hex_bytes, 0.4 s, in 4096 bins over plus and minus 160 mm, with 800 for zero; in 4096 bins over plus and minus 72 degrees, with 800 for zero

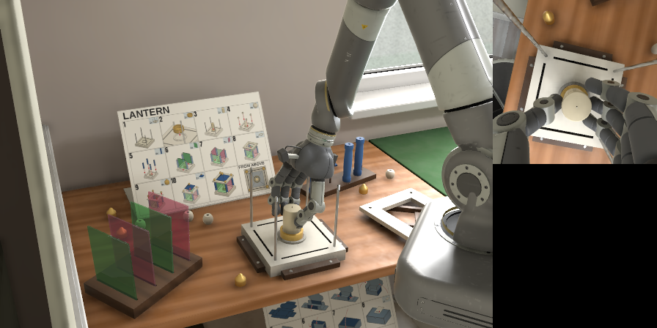R 102 699 1170, -31 94 -13, -50 -4 87, 36, tips 0 -29 176, 30 23 177, 0 30 178, -30 24 177. Base. Camera 793, 0 44 90, 100 1 0

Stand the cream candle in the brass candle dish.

8038017F2800800800C0480079D81880081980A80087681380081B7FF800800800
